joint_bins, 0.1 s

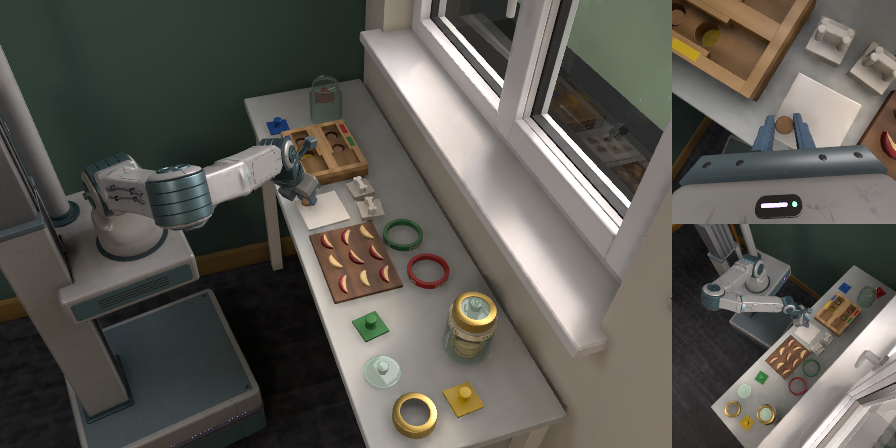R joints 82 59 81 134 96 -39 25, 479 -78 26, 39 20 -90, 46 -89 0, 26. Torso joints 393. Base. Camera 26 -1118 1079, 32 63 -71, 89 -46 -1

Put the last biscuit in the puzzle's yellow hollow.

129 127 130 128 131 127 126 53 128 128 128 128
